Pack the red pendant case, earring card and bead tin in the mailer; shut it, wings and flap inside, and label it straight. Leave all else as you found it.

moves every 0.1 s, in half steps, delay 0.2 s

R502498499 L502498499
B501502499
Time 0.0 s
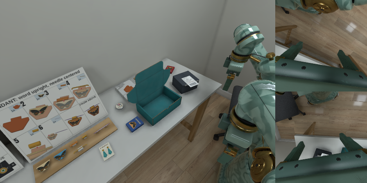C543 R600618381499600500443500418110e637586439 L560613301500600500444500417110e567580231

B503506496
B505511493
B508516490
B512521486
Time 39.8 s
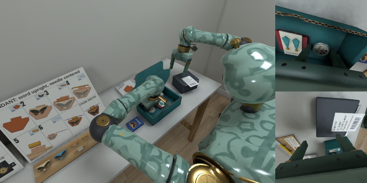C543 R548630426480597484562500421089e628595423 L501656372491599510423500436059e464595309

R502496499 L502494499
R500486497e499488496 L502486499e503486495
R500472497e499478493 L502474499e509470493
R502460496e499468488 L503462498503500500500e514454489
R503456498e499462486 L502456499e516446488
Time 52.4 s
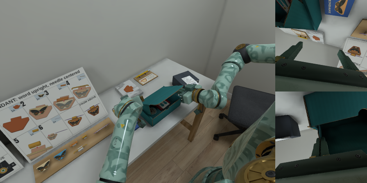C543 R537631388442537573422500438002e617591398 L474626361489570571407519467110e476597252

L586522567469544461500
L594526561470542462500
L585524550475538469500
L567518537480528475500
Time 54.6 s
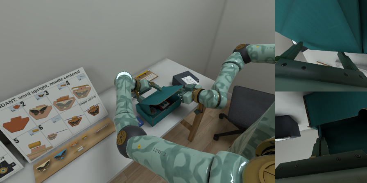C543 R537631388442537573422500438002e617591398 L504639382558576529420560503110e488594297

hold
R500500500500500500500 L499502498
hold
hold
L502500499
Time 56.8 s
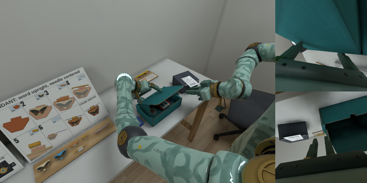C543 R554627381443558558426494433022e634590402 L504640382559576529420560503110e488595297

R516488500465490484500e541444514
R511482494466488486500e532448508
R509478488466488486500
R508474484465488484500
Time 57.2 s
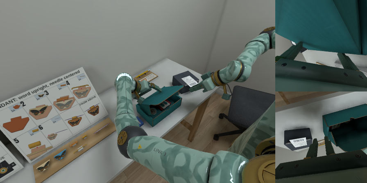C543 R559626383446576537430484430022e645576406 L504640382559576529420560503110e488595297

R505472481466490483500
R505472481468490485500
R504470482466488486500
R502470480465488484500
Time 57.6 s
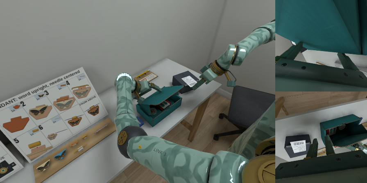C543 R560621379453588512434474430022e649567407 L505640382559576529420560503110e488595297

R501468479465488484500
R499470476466488483500
R493470475466488483500
R486472473466490486500
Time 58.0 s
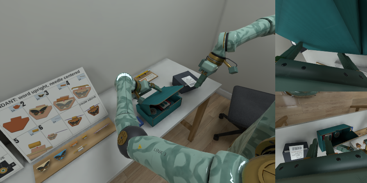C543 R561615375463592486436463433022e649562408 L504640382559576529420560503110e488595297

R478472469466490486500
R466476463466488486500
R443482453468488485500
R426486444468490485500
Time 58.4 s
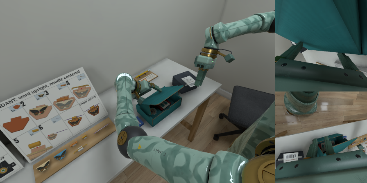C543 R558609370475588460437454438022e642560409 L504640382559576529420560503110e488595297

R413488441468490485500
R414492443470490488500
R427494453475492491500
R451496467483496495500
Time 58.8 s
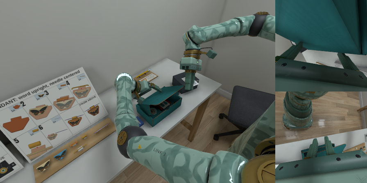C543 R543605359489578438436447445022e620562407 L504640382559576529420560503110e488595297

R478498484493500498500
R496500495
hold
R500500500500500500500
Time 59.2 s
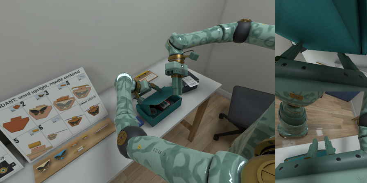C543 R531605352495569428435443449022e606565402 L504640382559576529420561503110e488595297

hold
hold
hold
hold
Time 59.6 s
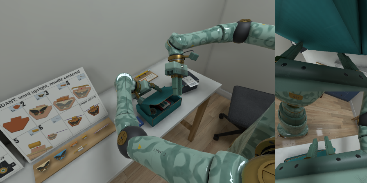C543 R531605352495569428435443449022e605565402 L504640382559576529420561503110e488595297

R503500500
hold
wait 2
R499516496
R495530494
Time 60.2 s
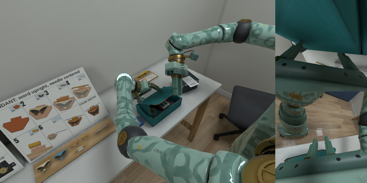C543 R532605352495569428435443449022e606565402 L504640382559576529420561503110e488595297

R492532496
R491528502501502502500
R492526503504504505500
R492528503507506505500
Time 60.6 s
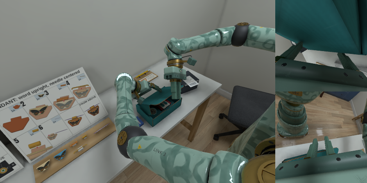C543 R530611351495569428435443449022e604568401 L504640382559576529420561503110e488595297

R497528500508508507500
R502526496512508509500
R502530496514512512500
R500534497515514513500
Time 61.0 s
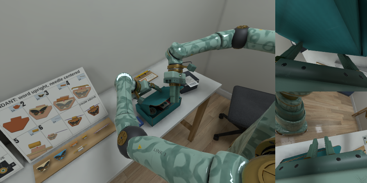C543 R529616351489572432435443450022e606571401 L504640382558576529420560503110e488595297

R498538501518516514500
R495542504521518517500
R490542510522520518500
R487542515521520517500
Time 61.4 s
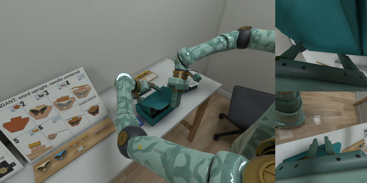C543 R529624351475579444435443449022e611573402 L504640382558576529420560503110e488595297

R480540520521518517500
R477536523518514516500
R479526524515512513500e502508499
R484518528515514513500e503500500
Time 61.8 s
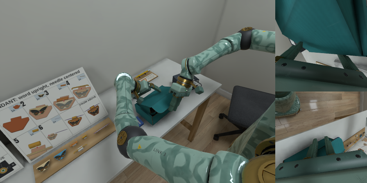C543 R527632353459582461435443450022e615575403 L503640382557577529419559504110e488595297

R487504533517516515500e510500503
R493494533515514513500
R492492529512510509500 L502510496497502505500
R489494524 L501516494495502509500
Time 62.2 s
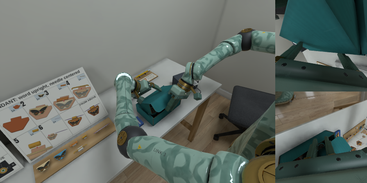C543 R524635358448581474436443449022e616576403 L504639383559575530421561503110e488595297

L499524493491502512500
R493494513 L500530490490504516500
L501532489488506520500
L503534488489506521500
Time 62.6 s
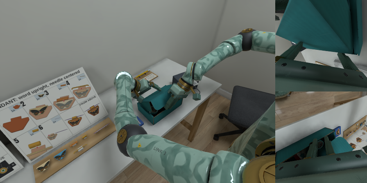C543 R523636360446581478436443449022e616576404 L503639383557577528420560499110e488594298

L505538486489506521500
R496490508 L503530490490508520500
R498496504 L501530489489508521500
R501498502 L501532489489508521500
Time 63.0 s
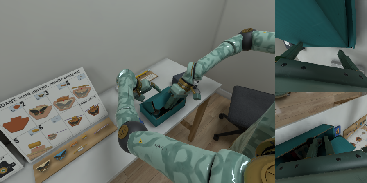C543 R523635361446581479435443449022e617576404 L503642382551583523415553495110e489592299

R508496494 L506530488489508521500
R516492488 L506530488489508521500
R534478491496502501500 L504526489488508520500
R552466502492508503500 L504520492491508517500
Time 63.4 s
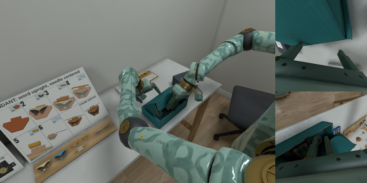C543 R525634359445581480435444449022e617576404 L502644382543589517411545491110e490591302

R569472527485524514500 L503510498494506512500
R575486550480542520500 L503506498498504507500
R579496565477552526500 L502506499
R576498568475554527500
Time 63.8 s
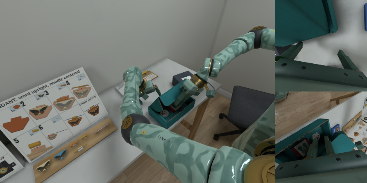C543 R537629362438576482434437461022e630576406 L502647380536593510408537492110e491590304

R577500569475554527500
R578500571477554528500
R580500572477556528500
R578500571477554526500
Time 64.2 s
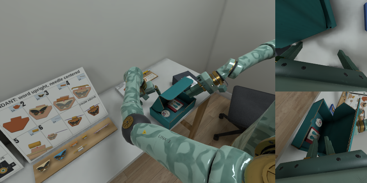C543 R553629376420560498440420498022e661583401 L502648380535593510407536492110e492590304

R562500553483542521500
R541500536488528514500
R531500529490524513500
R531502529491522512500
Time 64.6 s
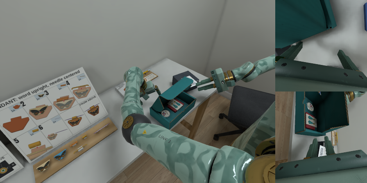C543 R568629388414547518458413528022e683583389 L502648380535593510407536492110e491590304

R535502528493522511500
R539500533491526512500
R541502536490528513500
R532502528492522509500
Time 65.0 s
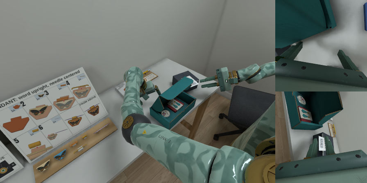C543 R575629394414542528471413539022e691587379 L502648380535593510407536492110e491590304

R515500513
hold
R499500498
hold
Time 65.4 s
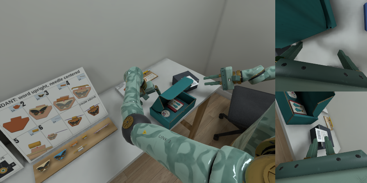C543 R580629399415539536480414546022e697592369 L502648380535593510407536492110e492590304

hold
hold
R499500498 L502498499
hold
hold
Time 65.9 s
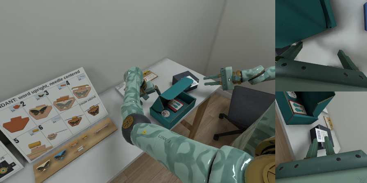C543 R580629399415539537480414546022e697592369 L502648380535593510407536492110e492590304

hold
R500490500e501522469 L499490498e504496499
R502474499e499538434 L499474498e514486499
R502462496e494536424 L502460499e523474500
R500464497e486528430 L502462499501500502500e524472502
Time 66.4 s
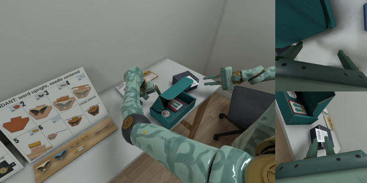C543 R580629399415539537480414546022e697594366 L502647380535593510407536492110e492590304

R500478500e480530439 L500478500e522484503
Re483530455 L498496501e515500503
hold
hold
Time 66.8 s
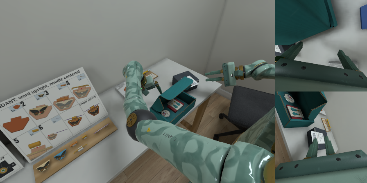C543 R580622399415539537481414546022e694601352 L502640380535593510407536493110e496585304

hold
hold
R496498498511492491518 L485490484501498502460
R493500498524486482500 L467480467505496503460
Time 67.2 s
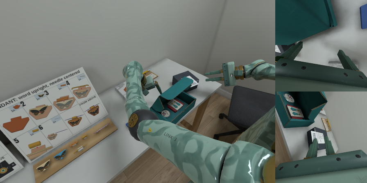C543 R580622399416539537480414546022e693603349 L502641380535593510407536493110e497586305

R492500496534480476500 L450472453507494505460
R491498495539478472500 L443468443508494507470
R490498497541476468500 L448468437510492510500
R492500499541476468500 L459470428513488513500
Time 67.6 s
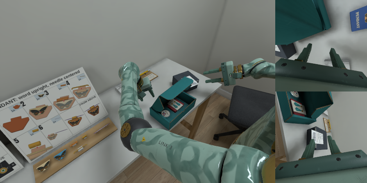C543 R579622399417543536467411531040e693601354 L496637374532594514406533491055e490587296

R492500499541474468500 L474472421517486515500
R492500496541474468500 L493476417519484518500
R491500495542476470500 L507480415520482520500
R491500495542476470500 L519482417522482518500
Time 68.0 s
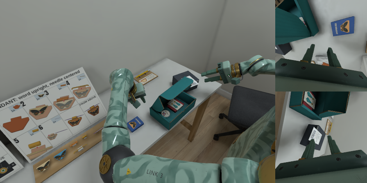C543 R577622398422551536444417496040e691597364 L487631360521594525404525486040e480589275

R488502491543476467500 L527486421524480521500
R487504487543476467500 L533488429527478525500
R486506483541474468500 L546494449528476526500
R485508481541474468500 L555502470529474528500
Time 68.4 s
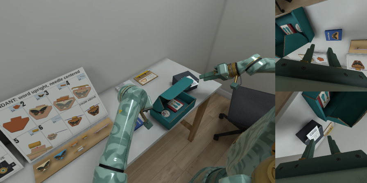C543 R575623397429558540430440461040e686597370 L490627342500591542404511476040e477590250

R483510478541476471500 L561506490531474529500
R482512474542476470500 L564508503531474529500
R479512470541476468500 L562508518527476525500
R474510470536478472500 L558508526522480518500
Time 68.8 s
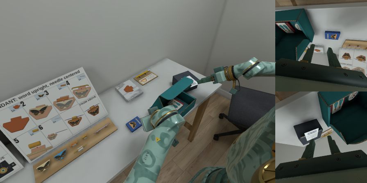C543 R571624393435561546430474434040e679602372 L501627335473577558408497460040e484598241

R461510467525486480500 L548506536513488513500
R450508465513494490500 L533504543
R449500484505498496500e441530493 L509496541
R455490507 L490488539
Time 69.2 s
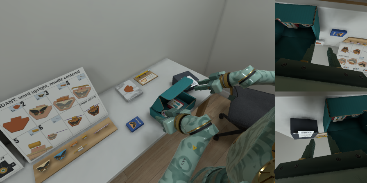C543 R565627387440561552438506422040e667610370 L514629340454561564415492448040e500615248

R462484520 L484484535
R468484520 L485486530
R481490512 L490490516
R495496504 L497496505
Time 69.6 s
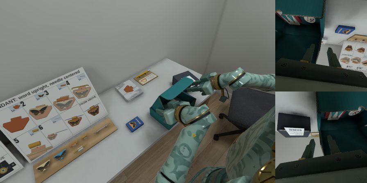C543 R555626387441561553439509421040e656615370 L513627349454561564415491447040e503616257

hold
hold
R500498500500500500460 L500500500500500500460
hold
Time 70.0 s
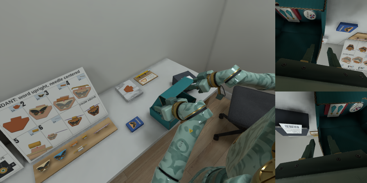C543 R553624388441561553439509421040e653615371 L512626351454561564415491447040e502616258

L502498499
hold
L499498498
hold
